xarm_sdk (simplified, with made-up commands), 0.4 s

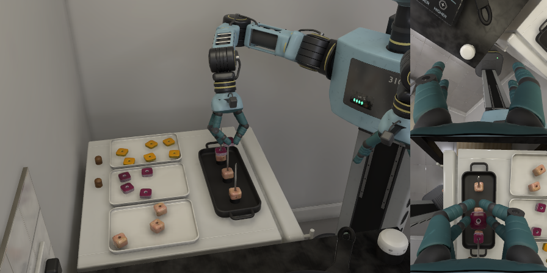R 423 -260 164, 22 34 -91, 83 -55 0, 5, tips 19 -13 128, 19 8 127, -19 21 130, -19 -22 131. L 399 164 284, 0 0 -100, 0 -100 0, 112, tips 19 66 131, 19 -66 131, -19 -66 131, -19 66 131. Base. Camera 1164 384 837, -59 -59 -56, -70 71 -1
right.set_servo_cartesian([423.2, -259.5, 164.1, -179.8, -24.0, 56.4])
right.set_gripper_position(38)
right.move_thumb(18.6, -12.9, 128.3)
right.move_index(18.6, 8.3, 126.6)
right.move_middle(-18.6, 21.4, 130.4)
right.move_ring(-18.6, -22.4, 130.5)
left.set_servo_cartesian([398.7, 163.6, 283.7, -179.9, 0.1, 0.0])
left.set_gripper_position(850)
left.move_thumb(18.6, 66.1, 131.0)
left.move_index(18.6, -66.1, 131.1)
left.move_middle(-18.6, -66.1, 131.1)
left.move_ring(-18.6, 66.1, 131.0)
base.move(0.0, 0.0, 0.0)

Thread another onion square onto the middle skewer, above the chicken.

right.set_servo_cartesian([422.4, -258.8, 146.5, -179.6, -24.0, 56.6])
right.set_gripper_position(37)
right.move_thumb(18.6, -13.1, 127.9)
right.move_index(18.6, 7.6, 126.1)
right.move_middle(-18.6, 7.6, 126.0)
right.move_ring(-18.6, -7.9, 126.2)
left.set_servo_cartesian([398.5, 163.9, 283.7, -179.9, 0.1, 0.0])
base.move(0.1, 0.0, 0.0)
